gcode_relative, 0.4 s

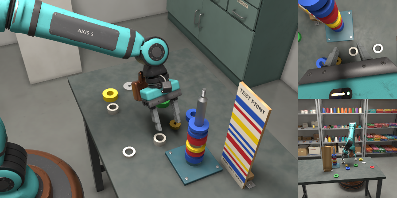R 537 -283 97, 0 -46 -89, -100 0 0, 57. Camera 119 -851 812, 39 64 -66, 85 -52 1

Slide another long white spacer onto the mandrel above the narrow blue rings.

G91 G1 X-9.8 Y16.4 Z-31.4 A0.4 B0.1 C0.0 S57.3
